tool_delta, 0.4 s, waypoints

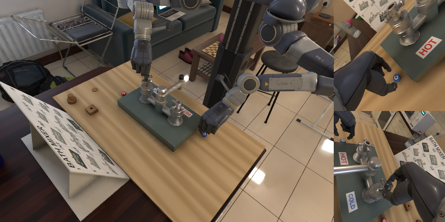R -44 530 683, 1 100 -2, 3 -2 -100, 9, tips 16 30 124, 16 63 125, 7 45 63, -10 43 56, -22 42 50. L 207 652 523, -2 100 -1, 85 2 52, 18, tips 15 -23 125, 15 -70 126, 6 -43 74, -10 -41 66, -22 -39 59. Base. Camera 713, 5 73 68, 100 -7 0

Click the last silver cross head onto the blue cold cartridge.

R500499519500499499491t505537483i506465482m500500500r500500500l500500500 L499500500500500500501t500500500i500500500m500500500r500500499l500500500 B500500500
